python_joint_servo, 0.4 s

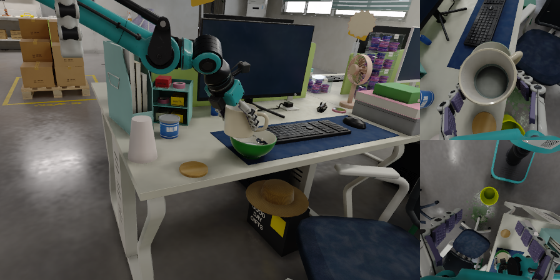R joints 3 -3 102 0 90 -3, 432 -199 359, 0 0 -100, 0 100 0, 116. L joints -20 66 116 -31 62 -127, 856 -6 140, 59 26 -76, 41 -91 1, 89. Torso joints 138. Camera 420 -658 420, 43 81 -41, 90 -44 7
right.servo_j([0.051, -0.060, 1.788, -0.001, 1.570, -0.050])
right.gripper.move(0.116)
left.servo_j([-0.356, 1.148, 2.019, -0.535, 1.088, -2.224])
left.gripper.move(0.089)
torso.move(0.138)

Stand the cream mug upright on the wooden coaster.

left.servo_j([-0.391, 0.947, 2.321, -0.515, 1.079, -2.268])
left.gripper.move(0.074)
